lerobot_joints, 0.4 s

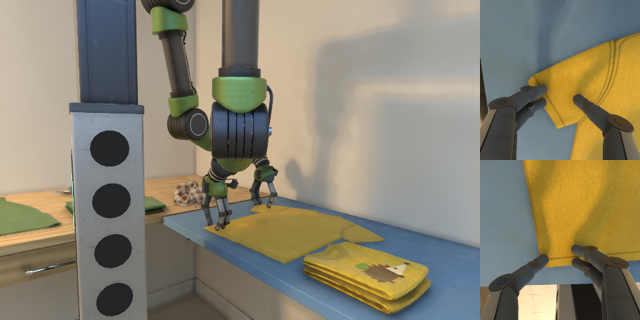R joints -66 -5 89 29 -54 130, 207 161 823, 1 0 -100, 25 -97 0, 34, tips 0 -26 145, 12 25 147, -12 25 147. L joints 22 6 77 39 -89 80, 479 306 823, 0 0 -100, 25 -97 0, 39, tips 0 28 145, 12 -28 147, -12 -28 147. Torso joints 754. Base. Camera -178 -701 1133, 48 87 -12, 88 -48 2
{"right_j1.pos": -65.6, "right_j2.pos": -4.7, "right_j3.pos": 88.8, "right_j4.pos": 29.2, "right_j5.pos": -54.5, "right_j6.pos": 130.3, "right_grip.pos": 27, "right_thumb_x.pos": 0.0, "right_thumb_y.pos": -25.9, "right_thumb_z.pos": 145.2, "right_index_x.pos": 11.5, "right_index_y.pos": 25.1, "right_index_z.pos": 146.6, "right_middle_x.pos": -11.5, "right_middle_y.pos": 25.1, "right_middle_z.pos": 146.6, "left_j1.pos": 21.7, "left_j2.pos": 5.7, "left_j3.pos": 77.3, "left_j4.pos": 39.4, "left_j5.pos": -89.4, "left_j6.pos": 79.9, "left_grip.pos": 31, "left_thumb_x.pos": 0.0, "left_thumb_y.pos": 28.5, "left_thumb_z.pos": 145.1, "left_index_x.pos": 11.5, "left_index_y.pos": -27.6, "left_index_z.pos": 146.5, "left_middle_x.pos": -11.5, "left_middle_y.pos": -27.6, "left_middle_z.pos": 146.5, "t1.pos": 754.1, "forward.pos": 0.0, "left.pos": 0.0, "turn_left.pos": 0.0}

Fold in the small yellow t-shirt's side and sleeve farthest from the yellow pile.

{"right_j1.pos": -65.5, "right_j2.pos": -4.6, "right_j3.pos": 88.0, "right_j4.pos": 29.5, "right_j5.pos": -53.8, "right_j6.pos": 129.8, "right_grip.pos": 27, "right_thumb_x.pos": 0.0, "right_thumb_y.pos": -26.1, "right_thumb_z.pos": 145.3, "right_index_x.pos": 11.5, "right_index_y.pos": 25.7, "right_index_z.pos": 146.8, "right_middle_x.pos": -11.5, "right_middle_y.pos": 25.7, "right_middle_z.pos": 146.8, "left_j1.pos": 21.7, "left_j2.pos": 5.8, "left_j3.pos": 76.3, "left_j4.pos": 39.4, "left_j5.pos": -88.7, "left_j6.pos": 79.3, "left_grip.pos": 31, "left_thumb_x.pos": 0.0, "left_thumb_y.pos": 28.8, "left_thumb_z.pos": 145.2, "left_index_x.pos": 11.5, "left_index_y.pos": -27.6, "left_index_z.pos": 146.5, "left_middle_x.pos": -11.5, "left_middle_y.pos": -27.6, "left_middle_z.pos": 146.5, "t1.pos": 754.1, "forward.pos": 0.0, "left.pos": 0.1, "turn_left.pos": 0.0}
